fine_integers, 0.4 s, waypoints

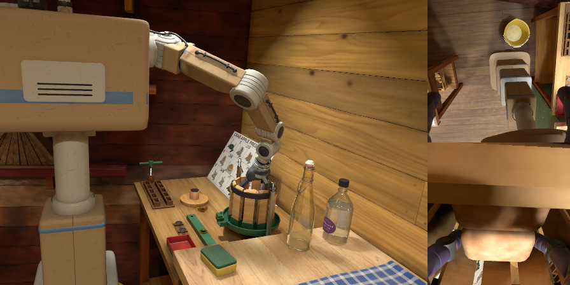R 32 -631 957, 40 1 -91, -3 100 0, 71, tips 0 -45 146, 0 43 146. L 390 123 1491, 0 0 -100, 0 -100 0, 126, tips 0 75 146, 0 -74 147. Base. Camera -1060 -61 1476, 91 -34 -25, -33 -94 6
3175,-63086,95682,-475,27252,73,7147,0,-4524,14578,0,4283,14622,39034,12320,149124,-31402,4,28,12610,0,7455,14602,0,-7406,14654,0,0,0

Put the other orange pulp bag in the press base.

3098,-63103,95601,-462,27268,71,8137,0,-5069,14573,0,4892,14659,39023,12331,149124,-31389,4,26,12610,0,7455,14602,0,-7406,14654,1,-1,2
